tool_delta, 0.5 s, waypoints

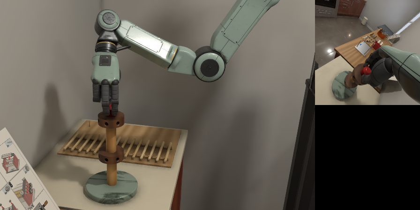R -125 424 1051, 0 100 0, 4 0 -100, 26, tips 19 33 148, 31 78 149, 8 78 149, -13 48 78. Camera 712, 1 36 93, 100 -3 0

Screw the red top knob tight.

R499500503500500522484t504531490i498487496m500486495r500501493
